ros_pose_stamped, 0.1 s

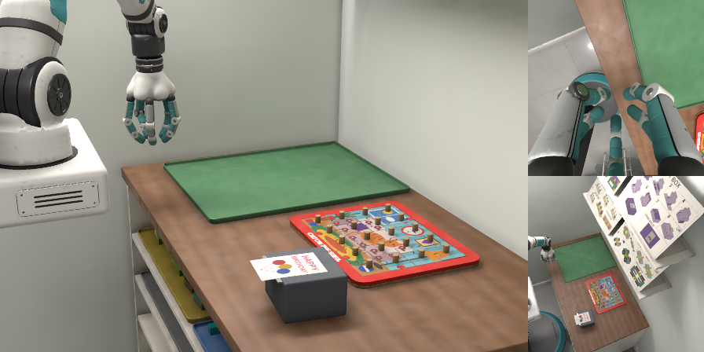R 345 381 918, 0 0 -100, 30 -95 0, 35, tips 0 -26 146, 27 -7 147, 16 19 147, -15 20 146, -26 -8 146. Base. Camera -10 -1254 1423, 33 88 -34, 93 -36 0
pose: {position: {x: 0.3453, y: 0.3805, z: 0.9175}, orientation: {x: 0.988, y: 0.154, z: 0.002, w: 0.000}}
gripper: {position: 0.0346}
thumb: {thumb_x: 0.0000, thumb_y: -0.0258, thumb_z: 0.1462}
index: {index_x: 0.0267, index_y: -0.0066, index_z: 0.1467}
middle: {middle_x: 0.0161, middle_y: 0.0195, middle_z: 0.1468}
ring: {ring_x: -0.0147, ring_y: 0.0200, ring_z: 0.1464}
little: {little_x: -0.0260, little_y: -0.0077, little_z: 0.1464}
base: {forward: 0.0000, left: 0.0000, turn_left: 0.000}

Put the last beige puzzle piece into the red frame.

pose: {position: {x: 0.3422, y: 0.3795, z: 0.9276}, orientation: {x: 0.988, y: 0.155, z: 0.000, w: 0.002}}
gripper: {position: 0.0350}
thumb: {thumb_x: 0.0000, thumb_y: -0.0255, thumb_z: 0.1462}
index: {index_x: 0.0255, index_y: -0.0072, index_z: 0.1467}
middle: {middle_x: 0.0154, middle_y: 0.0201, middle_z: 0.1467}
ring: {ring_x: -0.0151, ring_y: 0.0205, ring_z: 0.1466}
little: {little_x: -0.0253, little_y: -0.0079, little_z: 0.1464}
